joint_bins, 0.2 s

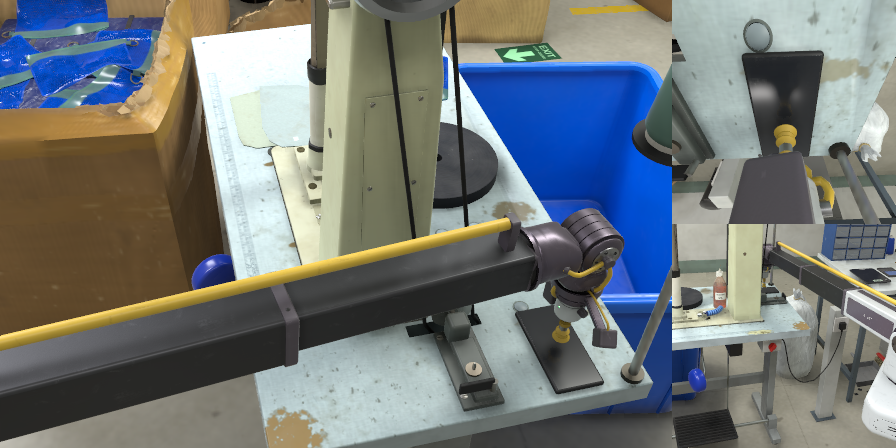R joints 37 87 301 287 0 -87 -94, 901 -642 779, 0 0 -100, 84 -54 0, 40. Torso joints 531. Camera 110 -756 1690, 62 39 -69, 53 -85 0

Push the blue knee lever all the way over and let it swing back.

128 128 128 128 128 128 128 255 128
